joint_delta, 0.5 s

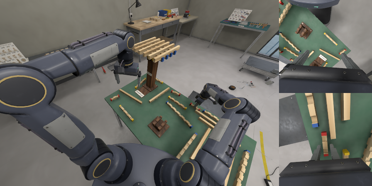R joints 24 63 10 50 -31 63 -57, 614 -405 50, 0 0 -100, -77 64 0, 30. L joints -27 14 -4 85 -17 90 24, 419 152 407, 0 0 -100, 0 100 0, 110. Torso joints 541. Base. Camera 50 14 772, 64 13 -76, 20 -98 0

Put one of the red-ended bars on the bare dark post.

R502509498497499492500500 B500500500
